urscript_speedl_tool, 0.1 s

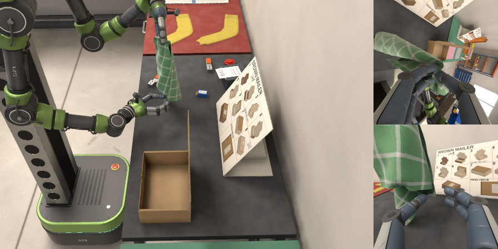R -106 1029 1160, 94 0 34, 34 0 -94, 34, tips 0 -26 145, 12 25 147, -12 25 147. L -100 784 1235, 13 65 -75, 12 -76 -63, 0, tips 0 5 145, 12 -6 147, -12 -2 147. Base. Camera 1151, -1 71 70, 100 1 0

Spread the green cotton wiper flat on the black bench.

speedl(in_tool([0.001, 0.012, 0.074, 0.00, 0.00, 0.00]), a=5) # right
rq_move(188) # right
set_thumb([0.000, 0.021, 0.000]) # right
set_index([0.000, -0.027, 0.000]) # right
set_middle([0.000, -0.027, 0.000]) # right
speedl(in_tool([0.000, 0.000, 0.000, 0.00, 0.00, 0.00]), a=5) # left
rq_move(255) # left
set_thumb([0.000, 0.000, 0.000]) # left
set_index([0.000, 0.000, 0.000]) # left
set_middle([0.000, 0.000, 0.000]) # left
set_base([0.000, 0.000, 0.00])
